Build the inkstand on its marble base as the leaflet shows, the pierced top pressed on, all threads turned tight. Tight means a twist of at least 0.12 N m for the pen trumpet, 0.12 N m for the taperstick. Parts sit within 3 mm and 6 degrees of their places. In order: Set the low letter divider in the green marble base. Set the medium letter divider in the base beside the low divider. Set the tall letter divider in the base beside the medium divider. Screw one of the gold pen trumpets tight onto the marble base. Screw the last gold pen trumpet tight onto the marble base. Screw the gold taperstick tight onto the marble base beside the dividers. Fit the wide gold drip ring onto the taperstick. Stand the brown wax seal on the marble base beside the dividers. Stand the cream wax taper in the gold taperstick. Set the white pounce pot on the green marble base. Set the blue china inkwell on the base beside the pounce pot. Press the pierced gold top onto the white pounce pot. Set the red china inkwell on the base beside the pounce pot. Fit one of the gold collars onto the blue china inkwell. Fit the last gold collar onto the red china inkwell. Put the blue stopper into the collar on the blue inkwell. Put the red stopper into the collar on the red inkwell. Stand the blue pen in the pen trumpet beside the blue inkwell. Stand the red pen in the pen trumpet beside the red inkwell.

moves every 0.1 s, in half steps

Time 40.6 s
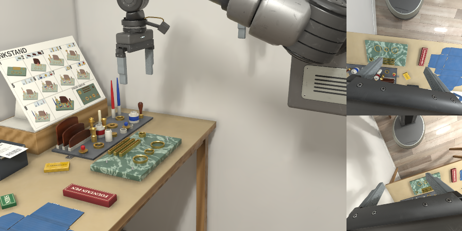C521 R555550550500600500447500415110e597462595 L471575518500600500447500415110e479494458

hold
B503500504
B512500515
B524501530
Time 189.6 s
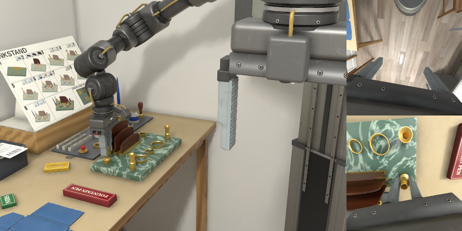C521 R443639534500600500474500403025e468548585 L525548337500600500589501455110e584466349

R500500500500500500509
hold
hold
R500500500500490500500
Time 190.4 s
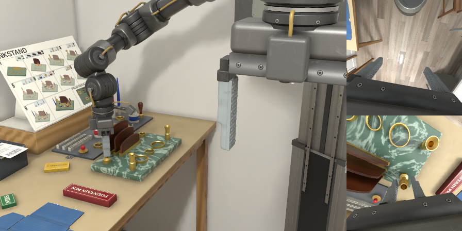C521 R443639534500600500525500403034e467547585 L525548337500600500589501455110e584466349

R500500500500376500500
R500498500500376500500e488480500
R500498500500376500500
R500498500500376500500
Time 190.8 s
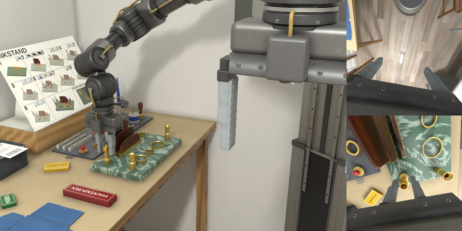C521 R443639534500600500593500462034e465544584 L525548337500600500589501455110e584466349

R500500498500376500500
R500500500500376500500
R500500500500376500500
R500500500500376500500
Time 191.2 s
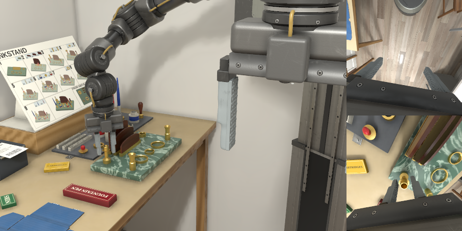C521 R443639534500600500590500543034e464541584 L525548337500600500589501455110e584466349

R502500500500376500500
R500498500500376500500
R500500502500376500500e489482496
R500500500500378500500
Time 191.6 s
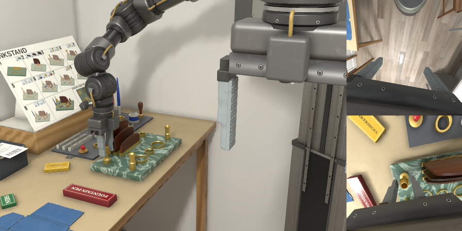C521 R443639534500600500528500596034e462539583 L525548337500600500589501455110e584466350

R500500500500376500500
R500498500500376500500
R500500500500376500500
R502500500500378500500
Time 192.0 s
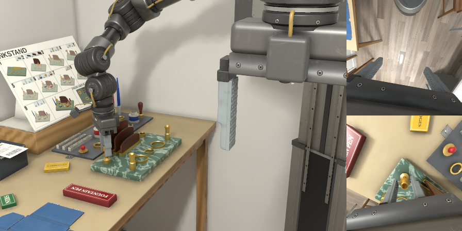C521 R443639534500600500457500590034e460536582 L525548336500600500589501455110e584466350

R502500500500378500500
R500498500500376500500
R500500500500376500500
R500500500500376500500e489480494
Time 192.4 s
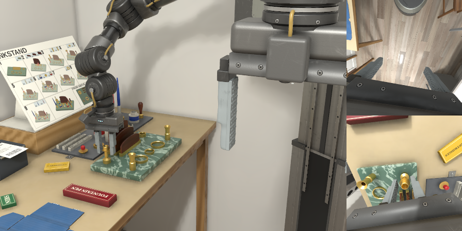C521 R443639534500600500402500519034e459534581 L525548337500600500589501455110e584466350

R500500500500378500500
R500498500500388500500
R500500500500426500500
hold
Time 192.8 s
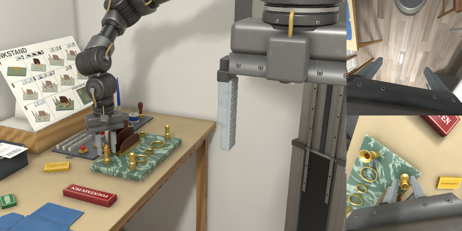C521 R443639534500600500409500458034e457531580 L525548336500600500589501455110e584466350

hold
R500500500500500500485
hold
hold
hold
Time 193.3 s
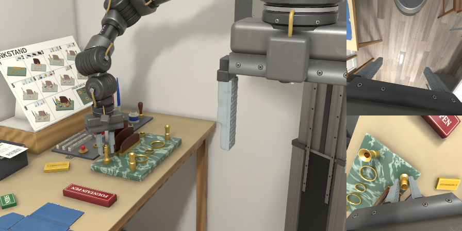C521 R443639534499600500410500457025e457531580 L525548336500600500589501455110e584466350

hold
hold
R502500500500510498500
R502500500500548498490
R502500500500588500500
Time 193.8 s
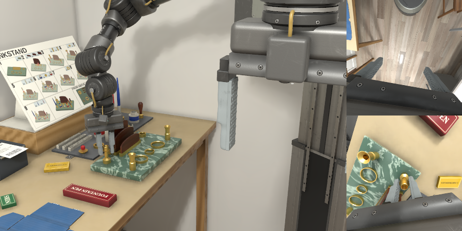C521 R443639534500600500408500462025e457532580 L525548336500600500589501455110e584466350

R502500500500610500500
R502500500500616500500
R502500500500618500500
R504500501498616500500
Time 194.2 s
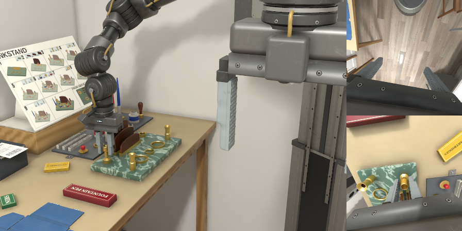C521 R442639534500600500409500542025e459534581 L525548336500600500589500455110e584466350

R504500501498618500500
R504500501500616500500
R504500501500616498500
R504500501500618498500
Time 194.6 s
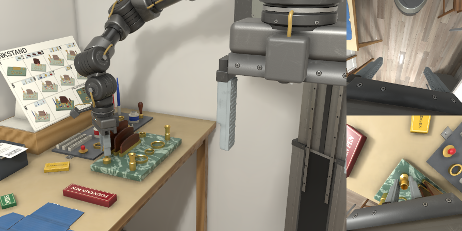C521 R442639534499600500465500594025e461537583 L525548336500600500589500455110e584466350

R504500499500618500500e506508503
R504500499500618500500
R504500499498616500500
R504500499498616500500
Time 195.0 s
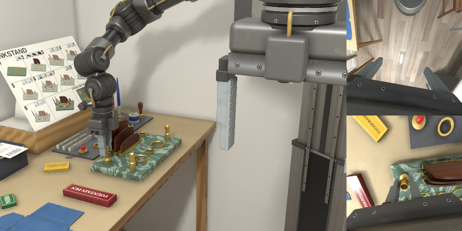C521 R442639534499600500533500594025e462539583 L525548337500600500589500455110e584466350

R504500499498616500500
R505500497498616500500
R505500497498616500500
R505500497498616500500
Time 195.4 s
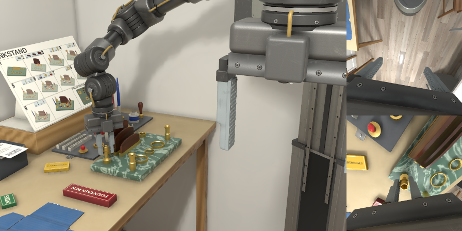C521 R442639535500600501590500543025e464542584 L525548337500600500589500455110e584466350

R503500496498616500500e506508503
R503500496500616500500
R503500496500618500500
R503500496500618500500
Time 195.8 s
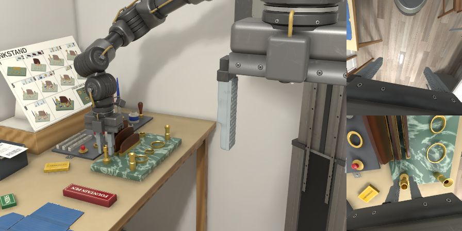C521 R443639535500600500590500457025e465544584 L525548337500600500589500455110e584466350

R503500496500616502500
R500500498500612502500
R500500498500596500500
R500500498500578500500
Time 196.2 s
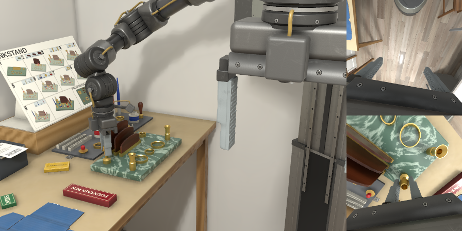C521 R443639534500600500539500408025e467546585 L525548337500600500589500455110e584466350

R500500498500558500500
R500500498500544500500
R502500498500526500500
hold
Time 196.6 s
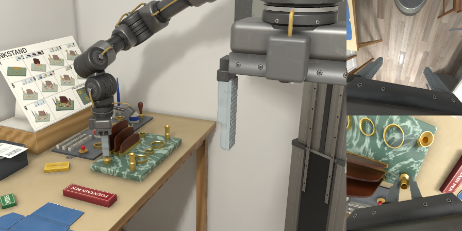C521 R443639534500600500511500401025e467548584 L525548337500600500589500455110e584466350

hold
R500500498498502500510
R500500498498502500509
hold
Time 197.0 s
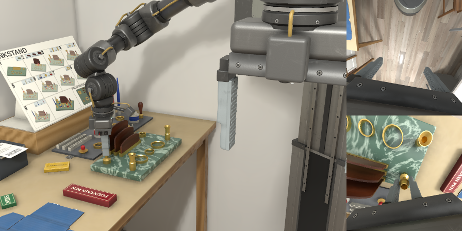C521 R443639534500600500509500400029e468548585 L525548337500600500589501455110e584466350

R500500500500500500500
hold
R500488502
R500470502
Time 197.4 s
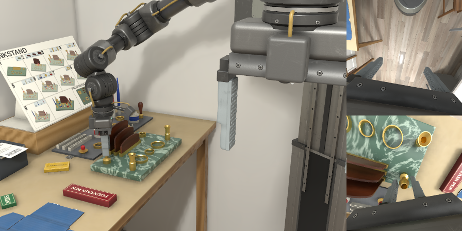C521 R443638534500600500509500400034e467548585 L525548337500600500589500455110e584466350

R498444510e486456520
R499418526500500500518e480424535
R496416556e491412553
R493432586e512420569
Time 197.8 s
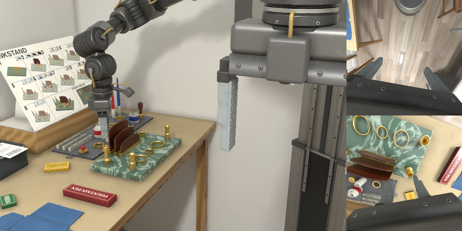C521 R442624541499600500509500400052e465536591 L525548336500600500589501455110e584466350

R491464610e529432576
R491492622
R491516624
R487528620
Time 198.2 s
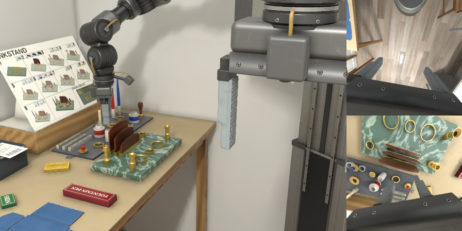C521 R440622561500600500509500400052e471524605 L525548337500600500589501455110e584466350

R488536616
R488540616
R490542616500498500500
R490542616
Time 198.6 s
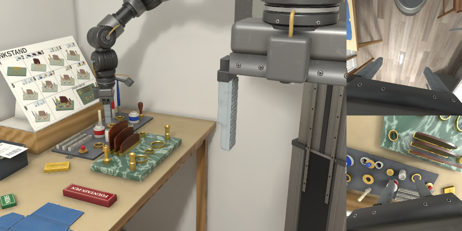C521 R438631587501600500510500400052e476520611 L525548336500600500589501455110e584466350

R490542616
R490544616
R490544614
R489540610
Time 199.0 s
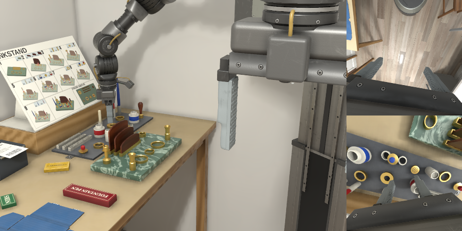C521 R435639609501600499510499400052e478523611 L525548337500600500589501455110e584466350

R492534592
R494524568
R495514538
R499506518
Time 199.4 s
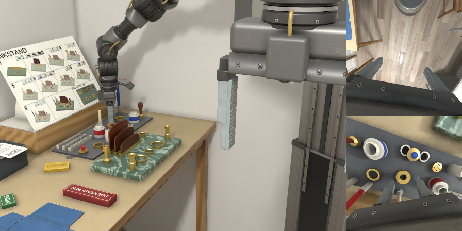C521 R434644621500600499510499400052e477530609 L525548337500600500589501455110e584466350

hold
hold
hold
R500516500
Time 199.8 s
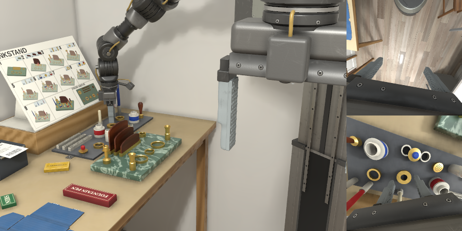C521 R434644622500600500510500400052e477530609 L525548336500600500589501455110e584466350

R500530500
R500536498
R498528500
R498516498
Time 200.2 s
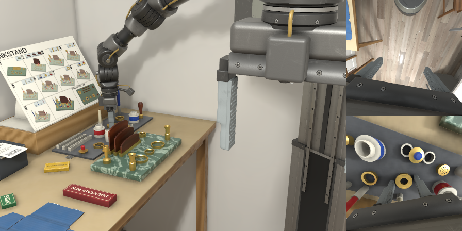C521 R434650622500600500510500400052e477537605 L525548337500600500589500455110e584466350

hold
R500500500
R502500500502500502486
hold
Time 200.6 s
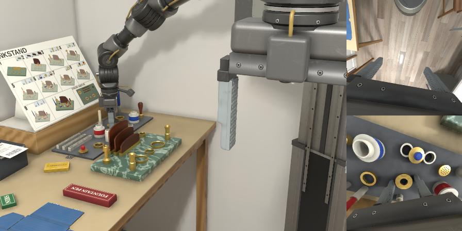C521 R434650622499600500510500400052e477537604 L525548337500600500589501455110e584466350

R500500500500500500500
hold
hold
hold
R500498500500500500493
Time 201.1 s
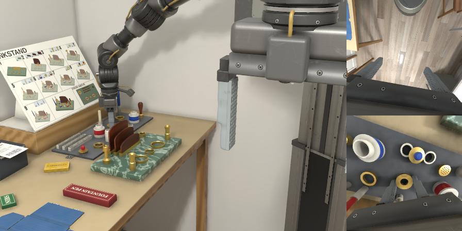C521 R434650622500600500510500400042e477537605 L525548337500600500589501455110e584466350

R500486500500500500504
R501470496500498500500
R502448476500496500500
R506434454500492500500
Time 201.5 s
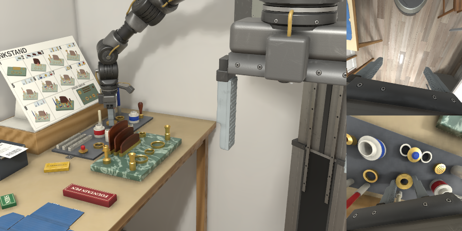C521 R434646620500600500511500401042e478532608 L525548337500600500589500455110e584466350

R509434426500484500500
R511444404498478500500
R509454390498474500500
R509460388500474500500
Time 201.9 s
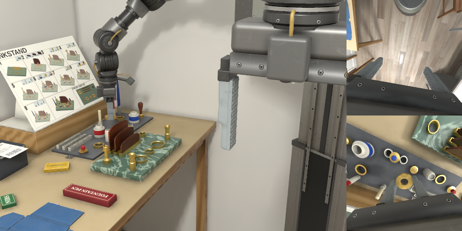C521 R436634603499600500523500403042e478520613 L525548337500600500589501455110e584466350

R509462388500474500500
R511462390500474498500e484494487
R513462391498474498500
R511462388498474500500
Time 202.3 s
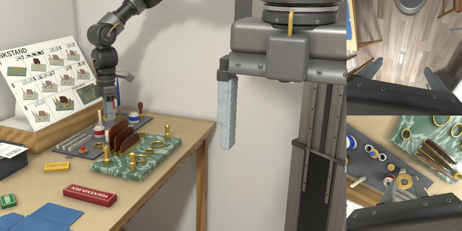C521 R438627582500600500540500408042e476519611 L525548337500600500589500455110e584466350

R511462388500474500500
R509462388500474500500
R509466388500474498500
R509470388500474498500
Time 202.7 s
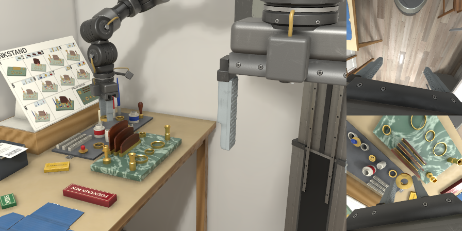C521 R440620560500600500556500417042e471523605 L525548337500600500589500455110e584466350

R509484388500474500500
R511502388500474500500e456534427
R510534406500480500500e462536428
R506560430500486500500e474538439
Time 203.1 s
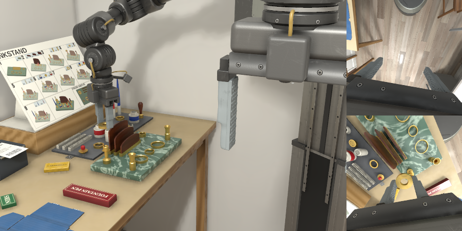C521 R442620539500600500569500427042e463530591 L525548336500600500589500455110e584466350

R505566462500492500500e492540462
R502550486
R500526500
hold
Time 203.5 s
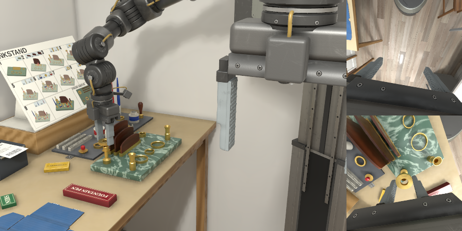C521 R443630534500600500571500430042e462536586 L525548337500600500589500455110e584466350

hold
hold
hold
R500508500
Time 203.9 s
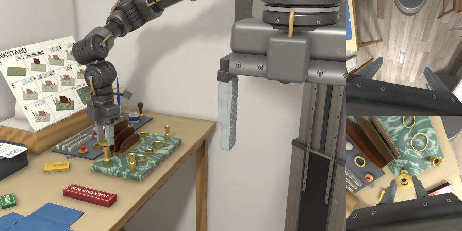C521 R443630534500600500571501430042e462536586 L525548336500600500589501455110e584466350

R500516500
R500522500
R500522500
R500520500
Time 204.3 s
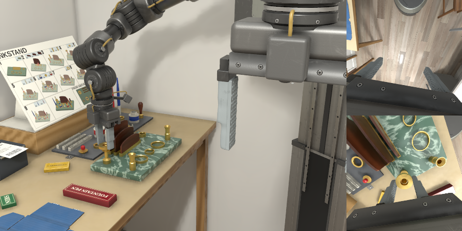C521 R442633534500600500571500430042e462538585 L525548337500600500589501455110e584466350

R502516500
R500508500
hold
R500500500
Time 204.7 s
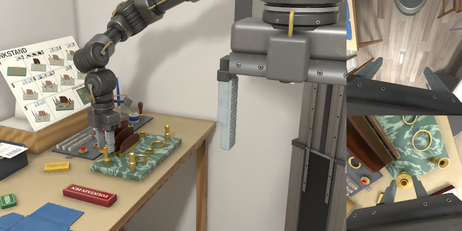C521 R443636534500600500571500430042e463539584 L525548337500600500589501455110e584466350

hold
hold
R500500500500500500510
hold
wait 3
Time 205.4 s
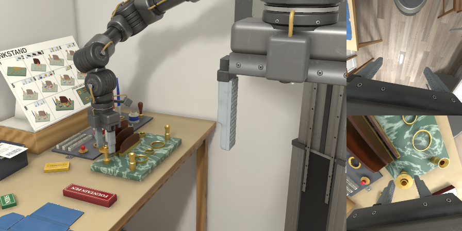C521 R443636534500600500571500430052e463539584 L525548337500600500589501455110e584466350

hold
R500492500
R502476500
R502450513
R505426529500504500500
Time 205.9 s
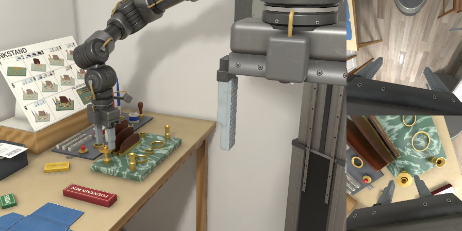C521 R443632535500600500571500430052e463537586 L525548336500600500589500455110e584466350

R510420559500508500478
R516434586500512500500
R520460607500512500500
R522482618498514498500
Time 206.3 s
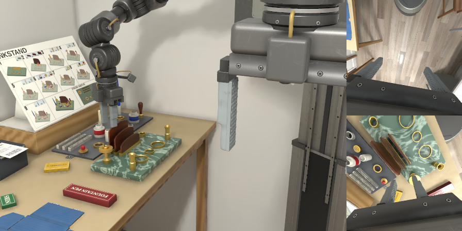C521 R445619549499600500566501425034e468525600 L525548336500600500589501455110e584466350

R521498621498514498500
R521508621500514500500
R520512619500514500500
R522514620500514500500
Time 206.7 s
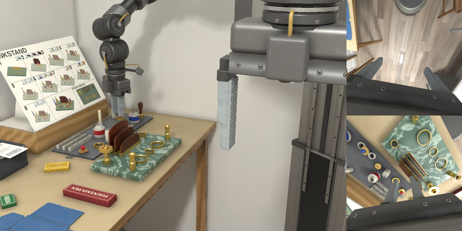C521 R449620573500600500559500419030e477514613 L525548337500600500589501455110e584466350

R522514620500514500500
R522514620500514500500
R520514619500514500500
R520514619500516500500
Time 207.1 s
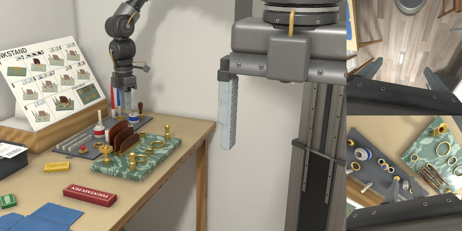C521 R453623596500600500551500414030e484504619 L525548337500600500589501455110e584466350

R522512620500516500500
R522512620500514500500
R522512620500514500500
R522514620500514500500
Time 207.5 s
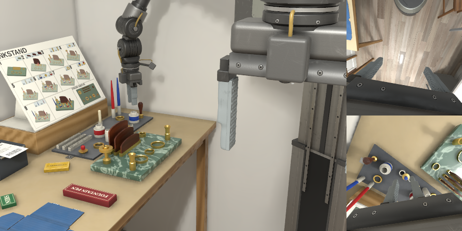C521 R456625617500600500543500410030e486500621 L525548337500600500589501455110e584466350

R520514617500512502500
R519514613500510502500
R518512596502506500500
R514508571
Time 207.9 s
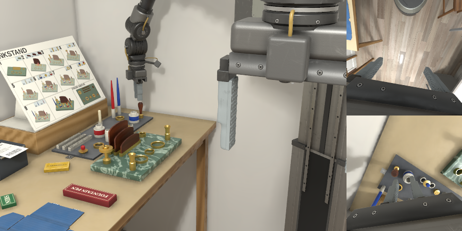C521 R461628642500600499536499407030e487503621 L525548337500600500589501455110e584466350

R507504542
hold
hold
hold
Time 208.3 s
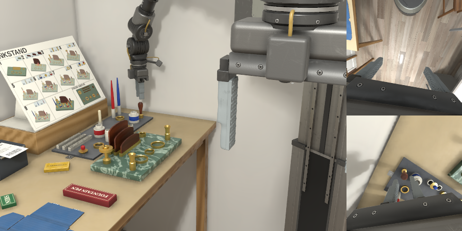C521 R461629647500600500536500407030e486505621 L525548337500600500589501455110e584466350

hold
R500512500
R498524500
R500540500500502500500
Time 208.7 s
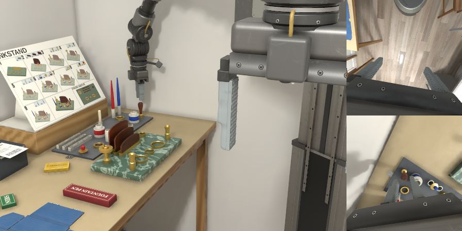C521 R461631647500600500536500407030e486507621 L525548337500600500589501455110e584466350

R500546500
R502540500
R500526500
hold
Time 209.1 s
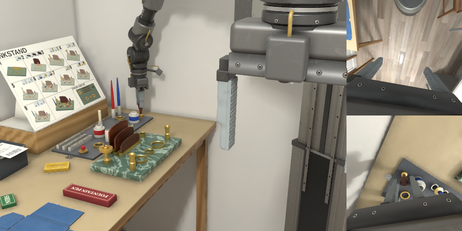C521 R461638647500600500535500406030e485514619 L525548337500600500589500455110e584466350

hold
hold
R500500500500500500486
hold
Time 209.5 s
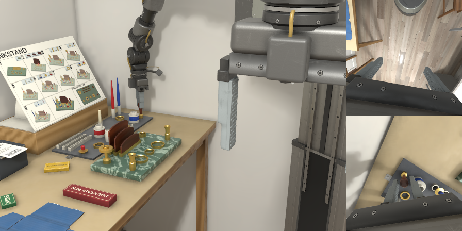C521 R461638647500600500535500406030e485515619 L525548336500600500589501455110e584466350

hold
R500500500500500500492
R500494498
R500482498
